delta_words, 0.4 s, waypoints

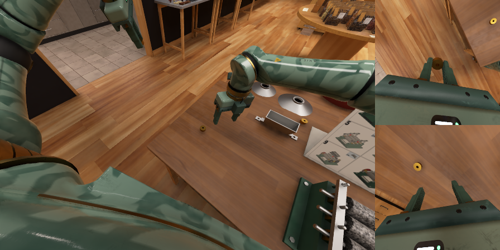R 146 384 298, -4 100 -4, 97 5 24, 68. L -165 180 476, 14 94 31, 13 29 -95, 25. Base. Camera 1320, 0 82 58, 100 0 0

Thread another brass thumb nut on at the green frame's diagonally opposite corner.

R left 66 down 38 away 22 tipaway 2 ccw 20 tipright 2 L left 5 up 8 away 6 tipaway 1 close 25 B500500500
